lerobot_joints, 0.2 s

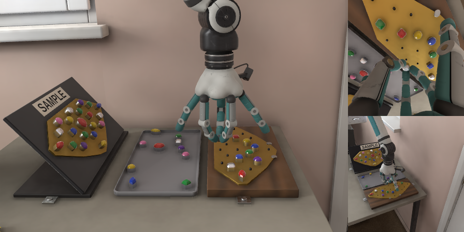R joints -17 62 82 0 37 115, 635 179 802, -1 0 -100, -14 -99 0, 13, tips 0 -13 146, 98 -32 141, 9 12 147, -9 12 146, -95 -31 143. Torso joints 758. Base. Camera 598 -587 1100, -8 95 -31, 100 6 -5
{"j1.pos": -17.2, "j2.pos": 61.9, "j3.pos": 81.6, "j4.pos": 0.0, "j5.pos": 36.8, "j6.pos": 115.4, "grip.pos": 8, "thumb_x.pos": 0.0, "thumb_y.pos": -13.0, "thumb_z.pos": 146.5, "index_x.pos": 98.4, "index_y.pos": -31.8, "index_z.pos": 140.9, "middle_x.pos": 8.9, "middle_y.pos": 12.2, "middle_z.pos": 146.7, "ring_x.pos": -9.3, "ring_y.pos": 12.4, "ring_z.pos": 146.4, "little_x.pos": -95.0, "little_y.pos": -30.6, "little_z.pos": 142.7, "t1.pos": 758.1, "forward.pos": 0.0, "left.pos": 0.0, "turn_left.pos": 0.0}

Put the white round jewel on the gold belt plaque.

{"j1.pos": -17.3, "j2.pos": 62.0, "j3.pos": 81.5, "j4.pos": -0.1, "j5.pos": 36.6, "j6.pos": 115.3, "grip.pos": 0, "thumb_x.pos": 0.0, "thumb_y.pos": -5.4, "thumb_z.pos": 142.7, "index_x.pos": 97.2, "index_y.pos": -31.7, "index_z.pos": 141.6, "middle_x.pos": 5.3, "middle_y.pos": 6.8, "middle_z.pos": 143.4, "ring_x.pos": -5.3, "ring_y.pos": 7.5, "ring_z.pos": 143.2, "little_x.pos": -92.6, "little_y.pos": -29.8, "little_z.pos": 143.4, "t1.pos": 758.1, "forward.pos": 0.1, "left.pos": 0.0, "turn_left.pos": 0.0}
